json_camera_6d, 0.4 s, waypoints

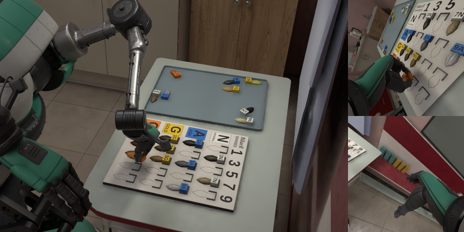R -212 146 812, -2 79 62, 97 18 -19, 96, tips 15 -12 123, 21 106 124, 4 106 125, -13 107 122, -28 104 102. L -92 111 1300, -27 72 64, -51 45 -73, 9, tips 16 -30 124, 17 -62 126, 7 -45 63, -10 -42 56, -22 -42 51. Base. Camera 950, 2 -79 -62
{"right": {"position": [-0.212, 0.146, 0.812], "rotation": [0.259, -0.592, 0.763, 0.966, 0.179, -0.189], "gripper": 0.096, "thumb": [0.015, -0.012, 0.123], "index": [0.021, 0.106, 0.124], "middle": [0.004, 0.106, 0.125], "ring": [-0.013, 0.107, 0.122], "little": [-0.028, 0.104, 0.102]}, "left": {"position": [-0.092, 0.111, 1.300], "rotation": [0.814, 0.527, -0.247, -0.513, 0.451, -0.730], "gripper": 0.009, "thumb": [0.016, -0.030, 0.124], "index": [0.017, -0.062, 0.126], "middle": [0.007, -0.045, 0.063], "ring": [-0.010, -0.042, 0.056], "little": [-0.022, -0.042, 0.051]}, "base": [0.000, 0.000, 0.000]}

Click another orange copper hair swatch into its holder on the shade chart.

{"right": {"position": [-0.211, 0.145, 0.813], "rotation": [0.259, -0.593, 0.762, 0.966, 0.178, -0.190], "gripper": 0.096, "thumb": [0.015, -0.012, 0.123], "index": [0.021, 0.106, 0.124], "middle": [0.004, 0.106, 0.125], "ring": [-0.013, 0.107, 0.122], "little": [-0.028, 0.104, 0.102]}, "left": {"position": [-0.121, 0.147, 1.268], "rotation": [0.912, 0.402, -0.080, -0.286, 0.486, -0.826], "gripper": 0.000, "thumb": [0.019, -0.052, 0.116], "index": [0.019, -0.040, 0.117], "middle": [0.007, -0.045, 0.063], "ring": [-0.010, -0.043, 0.056], "little": [-0.022, -0.042, 0.050]}, "base": [0.000, 0.000, 0.000]}
